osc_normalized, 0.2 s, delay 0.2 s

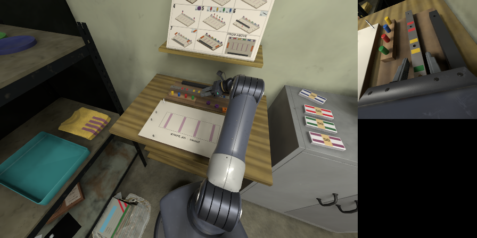R 662 -226 26, 47 69 -54, 82 -57 0, 43. Base. Camera 16 130 601, 63 -18 -76, -28 -96 0

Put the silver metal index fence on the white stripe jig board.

[-0.001, 0.000, -0.001, -0.003, -0.011, -0.013, 1.00, 0.000, 0.000, 0.000]
